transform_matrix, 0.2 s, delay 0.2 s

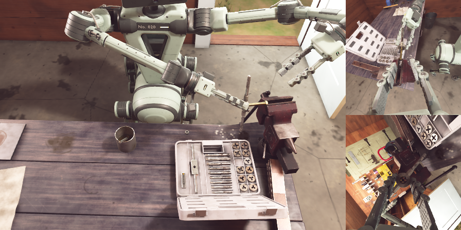R 574 313 191, 19 91 -36, -72 -12 -68, 40. L 520 461 271, 29 -70 -66, -92 -38 -1, 40. Camera 1199 111 903, -63 -1 -78, -3 100 0
right matrix: 0.668 -0.719 0.191 0.574 -0.390 -0.120 0.913 0.313 -0.634 -0.685 -0.360 0.191; gripper: 0.040
left matrix: 0.245 -0.925 0.291 0.520 -0.609 -0.380 -0.696 0.461 0.754 -0.006 -0.656 0.271; gripper: 0.040

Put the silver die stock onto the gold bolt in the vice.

right matrix: 0.262 -0.965 -0.028 0.578 -0.460 -0.150 0.875 0.314 -0.848 -0.217 -0.483 0.196; gripper: 0.031
left matrix: 0.244 -0.925 0.291 0.519 -0.609 -0.380 -0.697 0.461 0.755 -0.007 -0.656 0.272
